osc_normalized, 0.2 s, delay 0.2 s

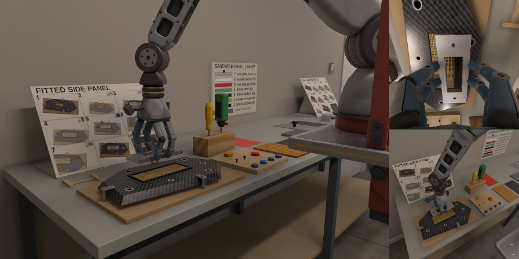R 638 325 94, 1 1 -100, 100 4 1, 53, tips 18 -34 146, 18 34 146, -18 34 146, -18 -34 146. Camera -37 820 311, 71 -68 -18, -69 -72 0

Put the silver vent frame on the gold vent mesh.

[-0.010, 0.006, -0.001, 0.000, 0.000, 0.000, 0.40, 0.000, 0.000, 0.000, 0.000, 0.000, 0.000, 0.000, 0.000, 0.000, 0.000, 0.000, 0.000]
